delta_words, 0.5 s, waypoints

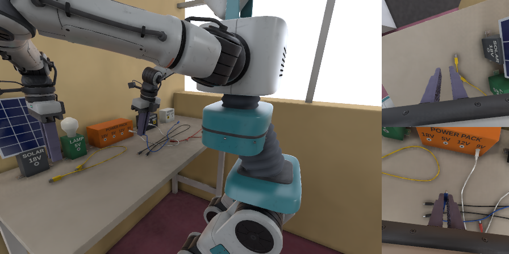R -220 269 753, -26 95 14, 45 -1 89, 9. L -404 247 475, 0 100 0, -79 0 62, 21. Base. Camera 352, 1 30 95, 100 -2 0

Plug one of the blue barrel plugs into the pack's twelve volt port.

R left 71 down 28 away 62 cw 2 tipleft 1 close 9 L right 0 B500500500
